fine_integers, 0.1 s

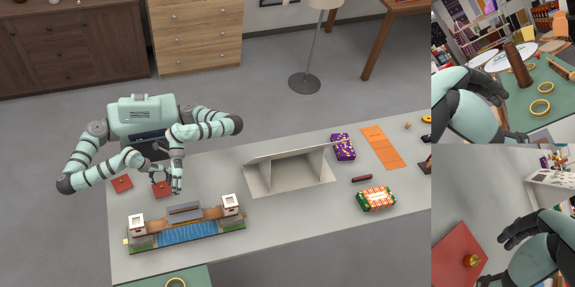R 461 21 75, 31 4 -95, -13 99 0, 47, tips 13 10 105, 18 69 105, 3 69 105. L 642 57 282, 33 -35 -88, -95 -15 -29, 47, tips 12 -10 104, 18 -69 105, 3 -70 106. Base. Camera 1390 35 1445, -61 16 -78, 25 97 0
46120,2106,7529,-1782,28212,287,4672,1282,964,10460,1771,6917,10527,349,6876,10489,64170,5725,28244,22223,-20235,7619,4728,1237,-961,10417,1810,-6932,10490,317,-6968,10558,0,0,0

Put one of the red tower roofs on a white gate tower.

46107,1956,6781,-1787,28208,290,4013,1282,1565,10460,1771,6317,10527,349,6376,10489,64159,5718,28248,22222,-20239,7618,4773,1242,-951,10417,1805,-6938,10487,313,-7027,10550,5,-19,0
